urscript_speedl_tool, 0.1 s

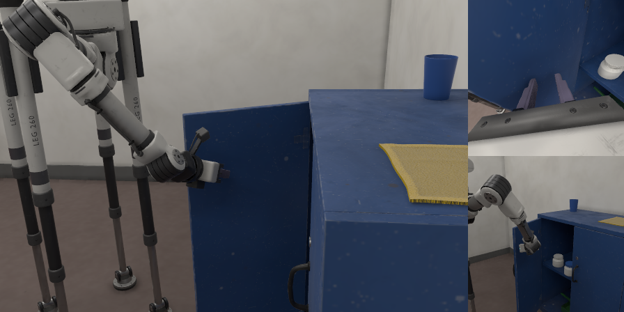R -54 450 1089, 46 42 78, 86 -1 -50, 36. Camera 1171, -1 35 94, 100 3 0

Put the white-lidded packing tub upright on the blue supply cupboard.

speedl(in_tool([0.015, -0.099, 0.113, 0.00, -0.07, 0.00]), a=5)
rq_move(172)
